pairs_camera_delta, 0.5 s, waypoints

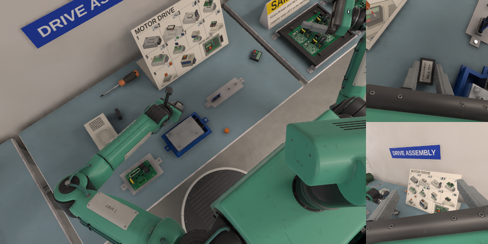R 403 -358 822, -94 -28 17, 32 -90 28, 110. L -25 -71 1132, 36 -24 90, 83 52 -19, 29. Base. Camera 1064, 1 -34 -94

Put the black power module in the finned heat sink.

R: position x=+0 y=+0 z=+0 rotation rx=+0.1 ry=+0.0 rz=+0.0 | L: position x=+16 y=+27 z=-87 rotation rx=+0.4 ry=+2.5 rz=+7.4 grip=-13 | base forward=+0 left=+0 turn_left=+0.0
